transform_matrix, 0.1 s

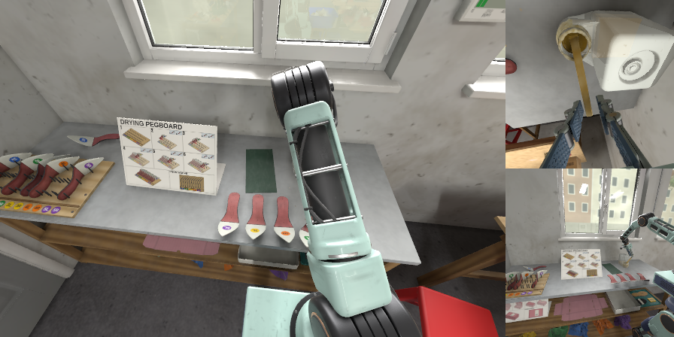R 663 -84 169, 9 -55 -83, 99 15 0, 28. Base. Head 6 49. Camera -2 143 762, 66 7 -75, 10 -99 0
matrix: -0.122 0.989 0.086 0.663 0.821 0.150 -0.551 -0.084 -0.557 0.004 -0.830 0.169; gripper: 0.028
base: 0.000 0.000 0.000
head: 0.101 0.852

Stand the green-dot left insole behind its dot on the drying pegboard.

matrix: -0.122 0.989 0.086 0.663 0.821 0.149 -0.551 -0.084 -0.557 0.004 -0.830 0.169
head: 0.098 0.850
